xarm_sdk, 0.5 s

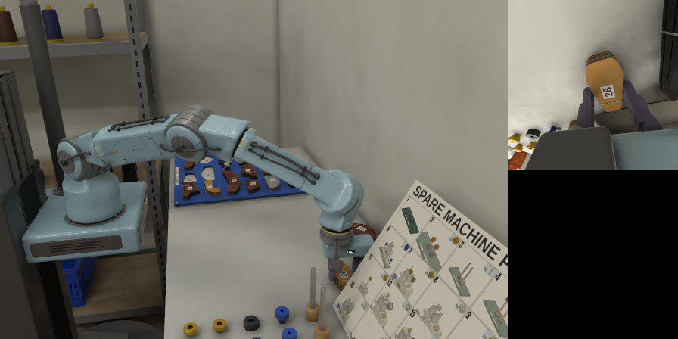R 626 -409 805, 0 0 -100, 99 -12 0, 38. Base. Camera 350 -1164 1367, 13 92 -37, 99 -15 -3
arm.set_servo_cartesian([625.7, -408.9, 804.5, 180.0, -0.2, 83.3])
arm.set_gripper_position(443)
base.move(0.0, 0.0, 0.0)

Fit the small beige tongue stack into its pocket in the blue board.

arm.set_servo_cartesian([623.9, -404.4, 835.4, 179.9, -0.2, 82.3])
arm.set_gripper_position(348)
base.move(0.0, -0.1, 0.0)
